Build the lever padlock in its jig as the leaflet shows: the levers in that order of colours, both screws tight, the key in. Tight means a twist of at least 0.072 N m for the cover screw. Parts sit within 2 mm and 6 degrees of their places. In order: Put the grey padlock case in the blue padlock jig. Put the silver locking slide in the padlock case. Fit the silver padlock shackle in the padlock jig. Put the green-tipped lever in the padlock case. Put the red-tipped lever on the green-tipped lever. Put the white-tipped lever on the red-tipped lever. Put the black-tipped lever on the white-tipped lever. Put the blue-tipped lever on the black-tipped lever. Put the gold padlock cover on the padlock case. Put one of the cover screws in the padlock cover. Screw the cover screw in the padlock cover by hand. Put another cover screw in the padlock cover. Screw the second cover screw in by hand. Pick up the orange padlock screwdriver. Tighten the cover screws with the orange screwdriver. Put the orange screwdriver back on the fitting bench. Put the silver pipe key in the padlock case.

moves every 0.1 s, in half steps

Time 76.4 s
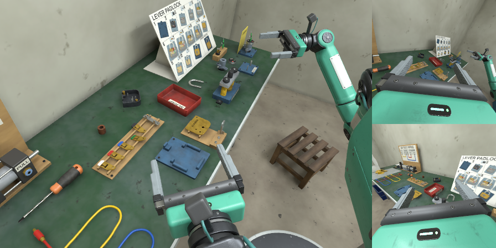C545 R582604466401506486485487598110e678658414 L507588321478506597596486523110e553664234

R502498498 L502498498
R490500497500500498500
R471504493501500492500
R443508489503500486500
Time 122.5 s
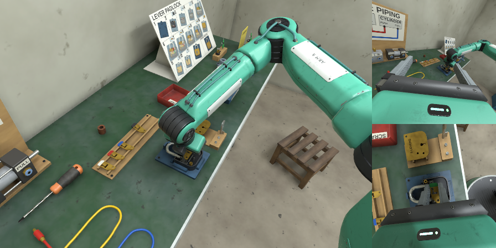C545 R515656381523589540587500451022e570575414 L478588268479506597596486522110e524664182

R502504498
R502506496
R502508496
R502508498
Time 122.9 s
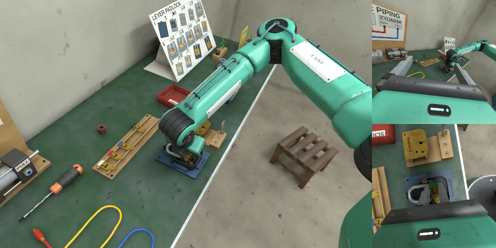C545 R515657381523589540587500451022e570576414 L478588268479506597596486522110e524664182

R502508500
R500508498
R500508498
R502504498
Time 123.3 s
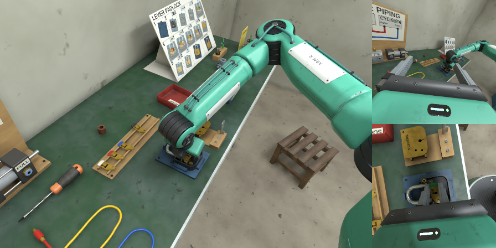C545 R515660381523589540587500451022e569576414 L478588268479506597596486522110e524664182

hold
R502498498
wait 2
R502498498502500500510
R502498498502500500506
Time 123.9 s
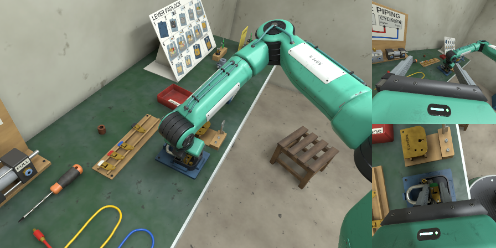C545 R515660381523588541587500451032e569577414 L478588268479506597596486522110e524664182

hold
hold
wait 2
R500480500
R494460499498494500500
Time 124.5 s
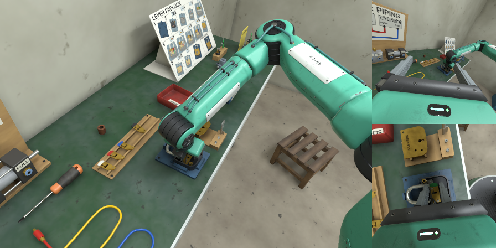C545 R515659381523588541587500451028e569576414 L478588268479506597596486522110e524664182

R466452497492476501500
R435456496486454501500e485476493
R411470496484438501500e479478492
R401482495484430501503e471486489
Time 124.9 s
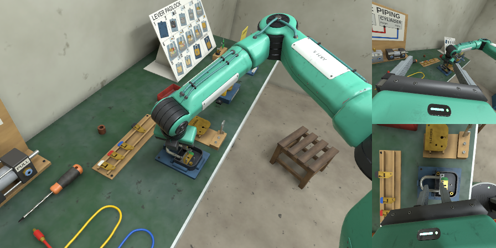C545 R503650381511592538598498478028e568572413 L478587268478506597596486522110e524664182

R399490495488428503500e471496489
R397492495493426507500e469494487
R401498495497426506500
R399498495501424508500
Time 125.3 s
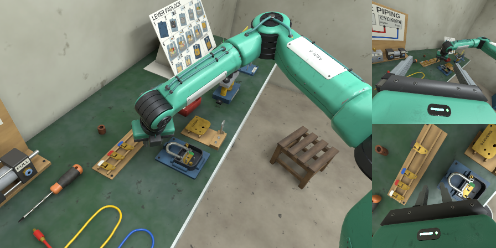C545 R481649380490594532595500530031e562571411 L478588268479506597596486522110e524664181

R399504495505426510500
R399508495507426509500
R401512497511428511500e462508481
R409516496513434513500e464504481
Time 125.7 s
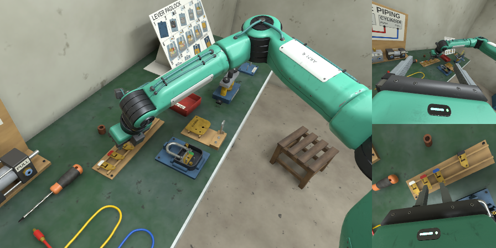C545 R460651379468591526567502575031e556572408 L478588268478506597596486522110e524664181

R439524496511456509500e470512485
R466528497507474505500
R488524497
R498516498502498502500
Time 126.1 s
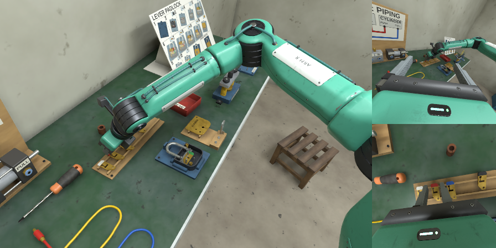C545 R451656379459589522548500587031e551574406 L478588268479506597596486522110e524664181

hold
hold
hold
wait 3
R504510500
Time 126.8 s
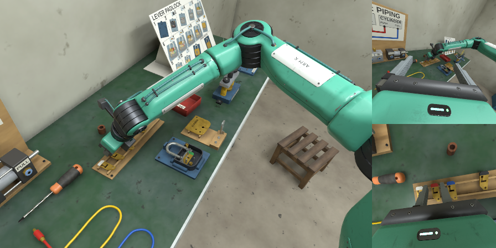C545 R451657378459588523549500587031e551575405 L478588268479506597596486522110e524664181

R504522500500498500500
R502524500
R500514498
hold
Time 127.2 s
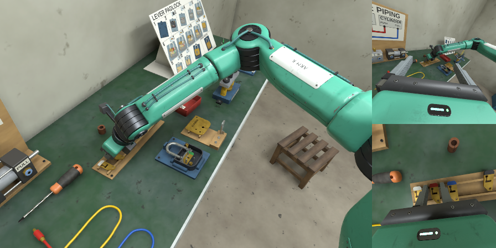C545 R451662379459588523548500588031e551577405 L478588268479506597596486522110e524664181

hold
hold
R502498498500500500469
hold
hold
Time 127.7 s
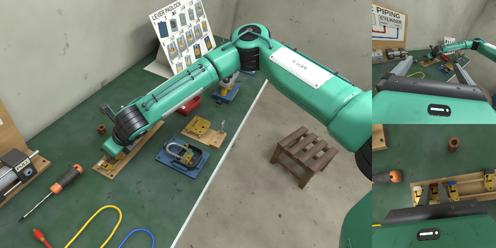C545 R451662378459588523548500588022e550577405 L478588268479506597596486522110e524664181

hold
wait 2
R502478500
R508458499498504500500
R532444499494522497500
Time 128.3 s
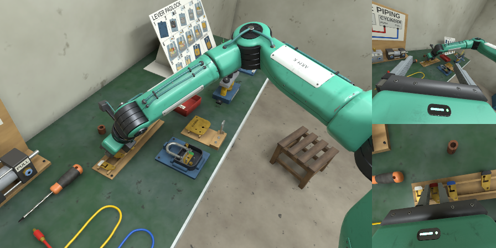C545 R451658379459588522549500587022e552576406 L478588268479506597596486522110e524664181

R560444500489542493500
R583458502489558491500e532478515
R599476503489568491500e529484513
R605488502491572491500e529490513
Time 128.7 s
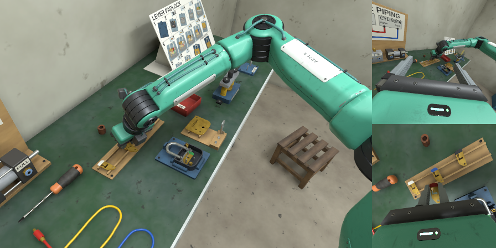C545 R467650379473592528577503563022e558571409 L478588268479506597596486522110e524664182

R607492502493576491500
R609498502499576490500
R607500502503576492500
R607502504508576495500
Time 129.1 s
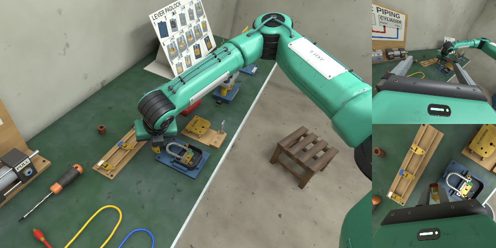C545 R489649380496594534599499514022e565572412 L478588268479506597596486522110e524664181

R605506502512574495500e523504510
R603510503516572497500e517504506
R595512501518566496500e515506507
R572518499514550497500
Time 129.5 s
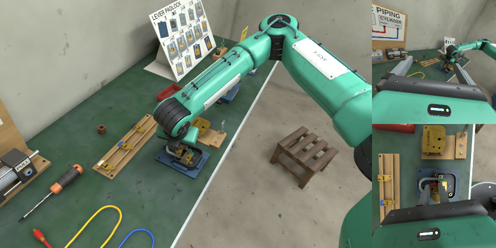C545 R509651381517590540593499464022e570573414 L478587268479506597596486522110e524664182

R544524498510530499500
R522520498506514499500
R508514499502506500500
hold
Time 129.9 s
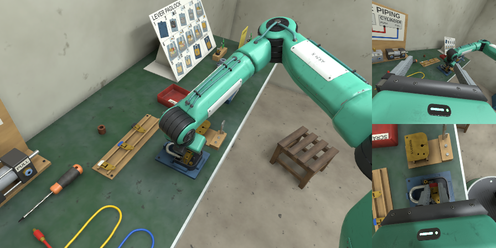C545 R515656382523588541587500451022e570575414 L478588268479506597596486522110e524664181

R502500498
hold
hold
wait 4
R500498496
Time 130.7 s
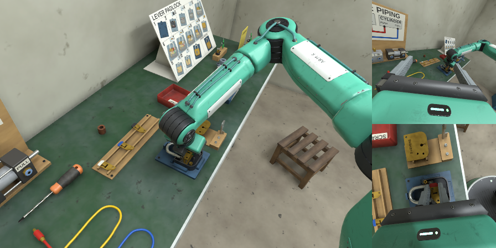C545 R515656382523588541587500451022e570575414 L478588268479506597596486522110e524664181

hold
hold
R500500498
R502504498
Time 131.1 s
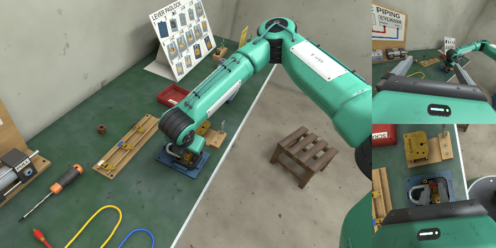C545 R515656381523588541587500451022e570575414 L478588268479506597596486522110e524664181

R502508498
R502510498
R502510498
R502508498
